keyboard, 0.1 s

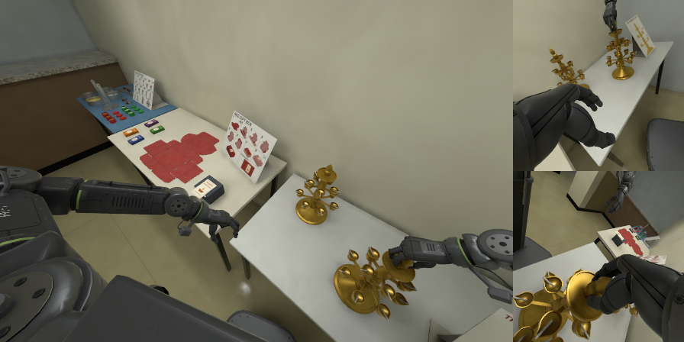R 418 538 153, 0 100 0, -92 0 40, 20, tips 12 22 104, 20 55 105, 5 54 105, -9 36 47, -18 35 43. L -103 558 239, 13 94 -32, -93 0 -37, 50, tips 13 -8 105, 20 -70 105, 5 -71 105, -8 -34 55, -18 -33 50. Base. Camera 1582, 0 72 70, 100 0 0

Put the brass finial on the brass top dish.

R> f1 e1 x15
